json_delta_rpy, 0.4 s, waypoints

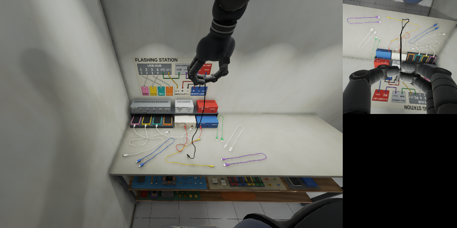R 551 -214 562, 34 -4 -94, 10 100 -1, 1, tips 0 -12 158, 15 12 157, -15 11 160. Base. Camera 138 -19 760, 76 -11 -64, -15 -99 0

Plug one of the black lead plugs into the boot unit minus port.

{"arm": {"position": {"x": 0.1, "y": -0.1, "z": 0.0}, "grip": 0.00, "thumb": {"thumb_x": 0.0, "thumb_y": 7.3, "thumb_z": -5.4}, "index": {"index_x": 0.0, "index_y": -0.6, "index_z": -0.6}, "middle": {"middle_x": 0.0, "middle_y": -9.8, "middle_z": -5.0}}}
